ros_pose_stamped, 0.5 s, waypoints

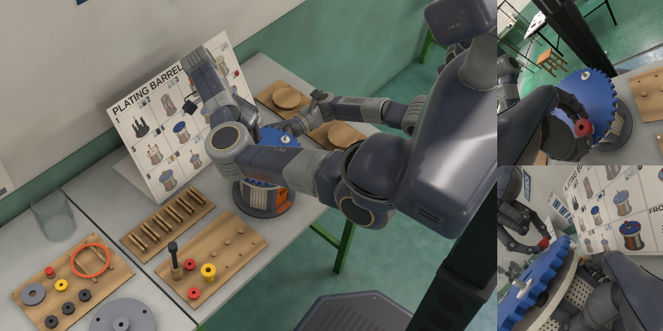R 456 -34 85, -39 91 -14, 92 39 0, 87, tips 15 -7 124, 21 95 125, 4 95 126, -13 95 121, -28 91 108. L 498 43 181, 0 0 -100, 97 22 0, 22, tips 16 -28 124, 24 -65 125, 6 -65 125, -10 -42 56, -22 -42 51. Base. Camera -102 819 1331, 37 -50 -78, -79 -61 2
right_pose: {position: {x: 0.4564, y: -0.0343, z: 0.0848}, orientation: {x: -0.417, y: -0.630, z: -0.361, w: 0.547}}
right_gripper: {position: 0.0865}
right_thumb: {thumb_x: 0.0151, thumb_y: -0.0067, thumb_z: 0.1245}
right_index: {index_x: 0.0207, index_y: 0.0948, index_z: 0.1253}
right_middle: {middle_x: 0.0042, middle_y: 0.0950, middle_z: 0.1256}
right_ring: {ring_x: -0.0126, ring_y: 0.0945, ring_z: 0.1214}
right_little: {little_x: -0.0280, little_y: 0.0915, little_z: 0.1084}
left_pose: {position: {x: 0.4983, y: 0.0431, z: 0.1813}, orientation: {x: 0.623, y: 0.782, z: 0.001, w: 0.002}}
left_gripper: {position: 0.0224}
left_thumb: {thumb_x: 0.0157, thumb_y: -0.0276, thumb_z: 0.1241}
left_index: {index_x: 0.0237, index_y: -0.0650, index_z: 0.1249}
left_middle: {middle_x: 0.0060, middle_y: -0.0651, middle_z: 0.1253}
left_ring: {ring_x: -0.0100, ring_y: -0.0418, ring_z: 0.0562}
left_little: {little_x: -0.0219, little_y: -0.0420, little_z: 0.0509}
base: {forward: 0.0000, left: 0.0000, turn_left: 0.000}

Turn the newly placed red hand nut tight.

right_pose: {position: {x: 0.4563, y: -0.0347, z: 0.0848}, orientation: {x: -0.416, y: -0.630, z: -0.360, w: 0.547}}
right_gripper: {position: 0.0718}
right_thumb: {thumb_x: 0.0159, thumb_y: 0.0233, thumb_z: 0.1265}
right_index: {index_x: 0.0204, index_y: 0.0770, index_z: 0.1263}
right_middle: {middle_x: 0.0041, middle_y: 0.0865, middle_z: 0.1250}
right_ring: {ring_x: -0.0123, ring_y: 0.0886, ring_z: 0.1220}
right_little: {little_x: -0.0280, little_y: 0.0918, little_z: 0.1089}
left_pose: {position: {x: 0.4981, y: 0.0416, z: 0.1816}, orientation: {x: 0.796, y: 0.605, z: 0.000, w: 0.000}}
left_gripper: {position: 0.0260}
left_thumb: {thumb_x: 0.0161, thumb_y: -0.0252, thumb_z: 0.1243}
left_index: {index_x: 0.0239, index_y: -0.0675, index_z: 0.1249}
left_middle: {middle_x: 0.0061, middle_y: -0.0676, middle_z: 0.1253}
left_ring: {ring_x: -0.0099, ring_y: -0.0418, ring_z: 0.0560}
left_little: {little_x: -0.0216, little_y: -0.0420, little_z: 0.0507}
base: {forward: -0.0002, left: 0.0001, turn_left: 0.000}
